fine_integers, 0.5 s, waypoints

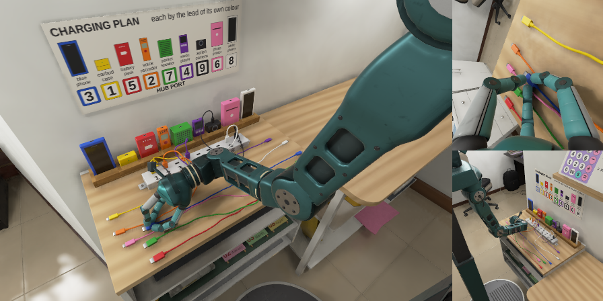R 405 250 20, 2 69 -72, -2 -72 -69, 11, tips 0 -11 150, 13 8 151, -13 7 152. Base. Camera 10 283 592, 61 -42 -67, -55 -83 1
40506,24983,1981,-23740,276,-160,1098,0,-1116,15005,1326,766,15114,-1290,745,15168,0,0,0

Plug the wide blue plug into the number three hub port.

40360,24973,1392,-23748,289,-100,0,0,-922,15012,615,359,14835,-499,250,14791,3,1,0
